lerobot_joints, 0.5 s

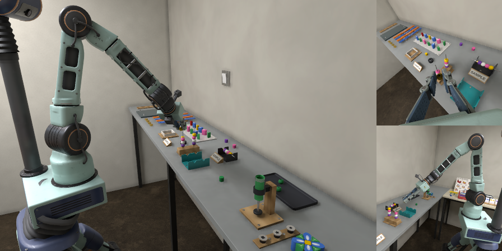R joints -22 8 -36 133 88 39 57, 520 59 169, 60 45 -66, 60 -80 1, 19. Torso joints 320. Base. Camera -106 -868 516, 56 77 -30, 80 -59 -3
{"j1.pos": -22.2, "j2.pos": 8.1, "j3.pos": -35.8, "j4.pos": 133.2, "j5.pos": 88.0, "j6.pos": 38.8, "j7.pos": 57.4, "grip.pos": 14, "t1.pos": 320.4, "forward.pos": 0.0, "left.pos": 0.0, "turn_left.pos": 0.0}

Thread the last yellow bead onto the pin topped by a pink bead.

{"j1.pos": -22.3, "j2.pos": 8.7, "j3.pos": -35.3, "j4.pos": 132.8, "j5.pos": 86.7, "j6.pos": 40.2, "j7.pos": 57.4, "grip.pos": 10, "t1.pos": 320.4, "forward.pos": 0.0, "left.pos": 0.2, "turn_left.pos": 0.0}
